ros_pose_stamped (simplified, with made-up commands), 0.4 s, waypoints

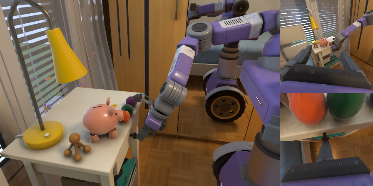R 528 142 25, 48 0 -87, 1 -100 0, 0. L 219 371 285, 89 -45 -7, -45 -83 -33, 94. Camera 393 712 516, 20 -86 -46, -97 -22 -2
right_pose: {position: {x: 0.5276, y: 0.1423, z: 0.0254}, orientation: {x: 0.968, y: 0.004, z: 0.250, w: 0.001}}
right_gripper: {position: 0.0000}
left_pose: {position: {x: 0.2193, y: 0.3712, z: 0.2847}, orientation: {x: 0.673, y: -0.285, z: 0.681, w: 0.046}}
left_gripper: {position: 0.0940}

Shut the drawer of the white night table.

right_pose: {position: {x: 0.5480, y: 0.1429, z: 0.0274}, orientation: {x: 0.966, y: 0.005, z: 0.260, w: 0.001}}
right_gripper: {position: 0.0004}
left_pose: {position: {x: 0.2199, y: 0.3715, z: 0.2844}, orientation: {x: 0.674, y: -0.285, z: 0.680, w: 0.046}}
